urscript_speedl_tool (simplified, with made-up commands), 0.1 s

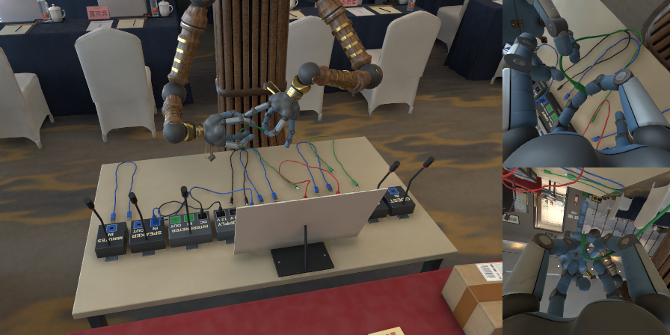R -11 760 1271, 94 14 32, -21 -52 83, 47, tips 0 -33 179, 33 0 179, 0 33 179, -34 0 179. L 54 786 1283, -56 82 -11, -19 0 98, 4, tips 0 12 162, 116 0 177, 0 -12 162, -116 0 177. Base. Camera 965, 0 60 80, 100 0 0

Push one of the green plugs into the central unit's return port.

right: speedl(in_tool([-0.009, -0.003, 0.107, 0.00, 0.00, 0.00]), a=5)
right: rq_move(193)
right: set_thumb([0.000, 0.000, 0.000])
right: set_index([0.000, 0.000, 0.000])
right: set_middle([0.000, 0.000, 0.000])
right: set_ring([0.000, 0.000, 0.000])
left: speedl(in_tool([0.000, 0.003, -0.002, 0.00, 0.00, 0.00]), a=5)
left: rq_move(255)
left: set_thumb([0.000, 0.000, 0.000])
left: set_index([0.000, 0.000, 0.000])
left: set_middle([0.000, 0.000, 0.000])
left: set_ring([0.000, 0.000, 0.000])
set_base([0.000, 0.000, 0.00])
